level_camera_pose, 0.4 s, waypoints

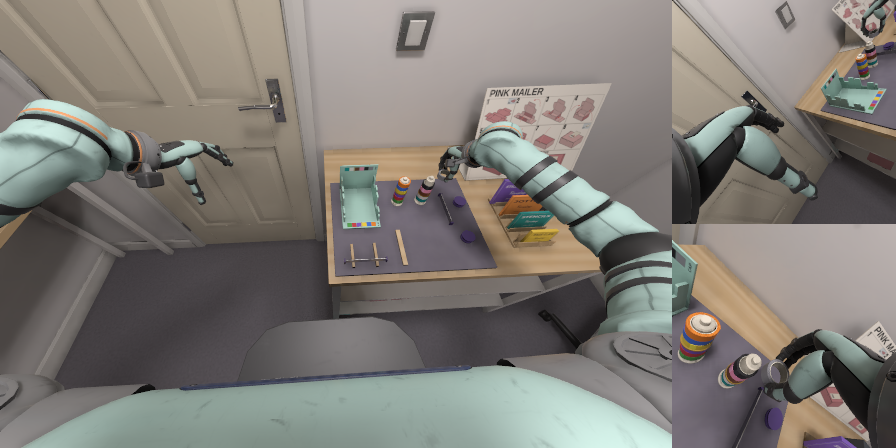R 327 482 485, -1 100 0, 3 0 100, 31, tips 13 18 104, 20 61 105, 5 61 105. L -244 335 317, 19 98 4, -30 10 -95, 81, tips 13 10 103, 18 -89 104, 3 -90 105. Base. Camera 1434, 0 84 54, 100 0 0
R582621371499600500503500600031t500500500i500500500m500500500 L439584329519598504470510405081t500500500i500500500m500500500 B500500500

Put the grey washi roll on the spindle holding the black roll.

R581621372500600500503500600016t501510498i499495499m500495499
